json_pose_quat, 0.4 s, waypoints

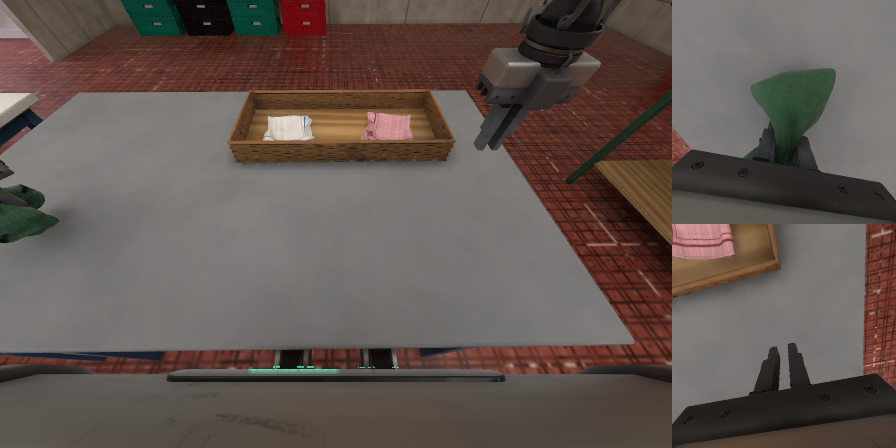R 433 -253 943, 1 0 -100, 1 -100 0, 13. L 335 542 859, 2 1 -100, 83 -56 1, 18. Base. Head 0 56. Camera 111 0 1173, 56 0 -83, 0 -100 0
{"right": {"position": [0.433, -0.253, 0.943], "rotation": [0.001, -1.000, -0.006, -0.003], "gripper": 0.013}, "left": {"position": [0.335, 0.542, 0.859], "rotation": [0.000, 0.882, 0.470, 0.010], "gripper": 0.018}, "base": [0.000, 0.000, 0.000], "head": [0.000, 0.977]}

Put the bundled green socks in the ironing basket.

{"left": {"position": [0.375, 0.471, 0.921], "rotation": [0.001, 0.916, 0.399, 0.039], "gripper": 0.016}, "head": [0.000, 0.975]}
